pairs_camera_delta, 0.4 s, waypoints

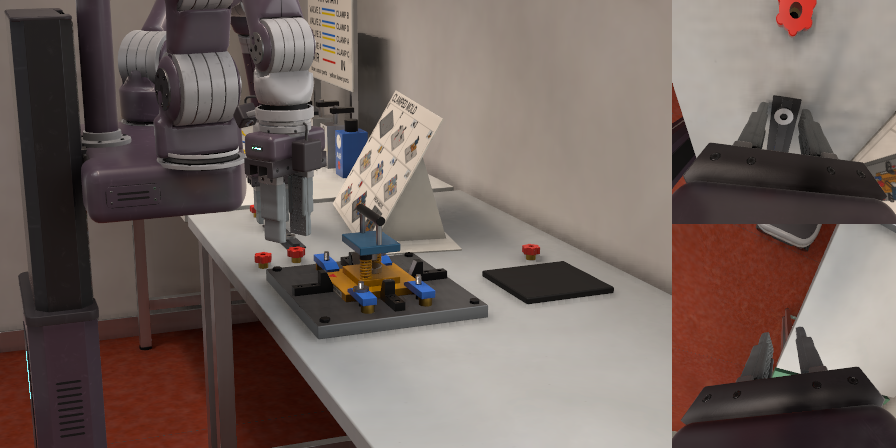R -59 5 1317, 2 97 25, 67 -20 72, 34. L -137 -17 2289, 2 97 26, 96 -9 27, 44. Base. Camera 592, -1 -97 -26

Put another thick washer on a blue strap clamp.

R: position x=-1 y=+0 z=+0 rotation rx=+0.0 ry=+0.0 rz=-0.1 grip=+1 | L: position x=+0 y=+5 z=+1 rotation rx=-0.1 ry=-0.2 rz=-0.2 | base forward=+0 left=+0 turn_left=+0.0
